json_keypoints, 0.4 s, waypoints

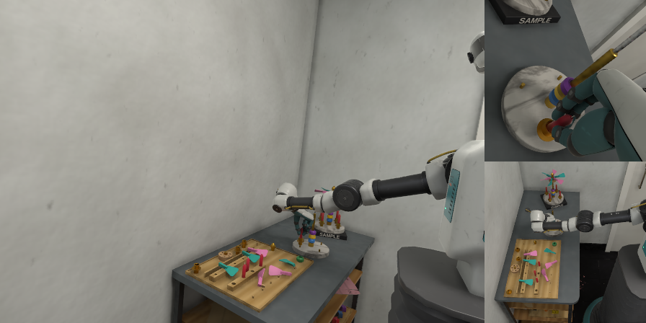R 511 -513 94, 1 -6 -100, -68 -73 4, 3, tips 16 37 124, 24 55 126, 6 54 126, -10 43 56, -22 42 51. Base. Camera 206 744 545, 45 -88 -12, -88 -46 9
{"arm": {"points": [509.7, -505.3, 213.8, 518.4, -504.5, 93.6, 502.7, -521.5, 94.5], "thumb": [15.5, 36.7, 124.2], "index": [24.4, 55.4, 125.8], "middle": [5.9, 54.3, 125.6], "ring": [-10.5, 42.6, 55.5], "little": [-22.1, 41.9, 50.6]}, "base": [0.0, 0.0, 0.000]}

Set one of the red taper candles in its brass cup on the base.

{"arm": {"points": [508.9, -505.2, 204.6, 516.4, -505.6, 84.4, 502.9, -520.3, 85.2], "thumb": [16.0, 47.7, 120.4], "index": [21.6, 46.2, 121.9], "middle": [5.8, 48.8, 123.0], "ring": [-10.3, 42.5, 55.8], "little": [-21.7, 41.9, 50.5]}, "base": [0.2, 0.1, 0.000]}
